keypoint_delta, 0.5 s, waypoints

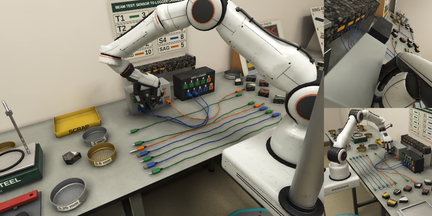R -105 474 905, -3 100 4, 93 1 37, 24, tips 21 42 178, 33 88 178, 9 87 178, -14 57 94, -31 56 83. Base. Camera 539, -4 49 87, 100 9 0

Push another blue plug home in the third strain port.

R512485445510501491488500509t500504499i500499500m500500500r500500500l501499502 B500500500
